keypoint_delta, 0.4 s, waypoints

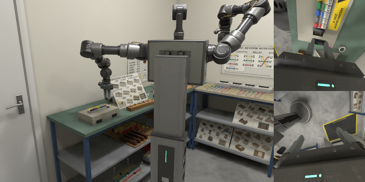R 650 103 1592, 0 100 0, 76 0 65, 110. L -251 488 1659, 0 100 0, -74 0 67, 31. Base. Camera 635, 0 25 97, 100 1 0

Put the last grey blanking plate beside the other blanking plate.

R500500501 L497500499522500479476500520 B500500500
